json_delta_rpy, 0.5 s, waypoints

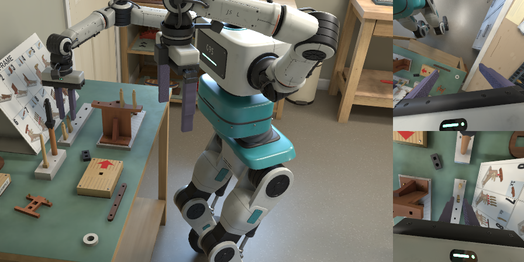R 570 -217 87, 0 0 -100, 86 -52 0, 28. L 408 345 379, 0 0 -100, 0 100 0, 128. Base. Camera 742 1129 864, -38 -76 -53, -91 42 6

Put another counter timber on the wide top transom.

{"right": {"position": {"x": 0.3, "y": 0.9, "z": -22.6}, "rotation": {"roll": 0.0, "pitch": 0.0, "yaw": 0.5}, "grip": 0.00}, "left": {"position": {"x": -0.2, "y": 0.0, "z": 0.1}}}
